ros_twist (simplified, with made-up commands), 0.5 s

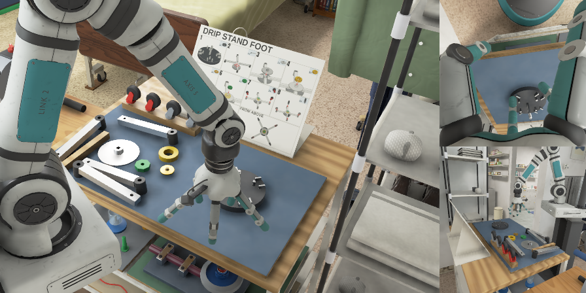R 412 -63 116, -2 1 -100, 63 78 -1, 112, tips 0 -68 147, 113 -37 129, 37 50 147, -37 50 147, -113 -37 129. Base. Camera -55 -645 908, 49 61 -62, 80 -60 5

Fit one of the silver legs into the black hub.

twist: {linear: {x: -0.042, y: 0.281, z: -0.001}, angular: {x: 0.04, y: 0.02, z: -1.06}}
gripper: {position: 0.076}
thumb: {thumb_x: 0.000, thumb_y: 0.025, thumb_z: 0.000}
index: {index_x: 0.000, index_y: 0.000, index_z: 0.000}
middle: {middle_x: -0.020, middle_y: -0.028, middle_z: 0.000}
ring: {ring_x: 0.020, ring_y: -0.028, ring_z: 0.000}
little: {little_x: 0.000, little_y: 0.000, little_z: 0.000}
cmd_vel: {linear: {x: 0.000, y: 0.000}, angular: {z: 0.000}}
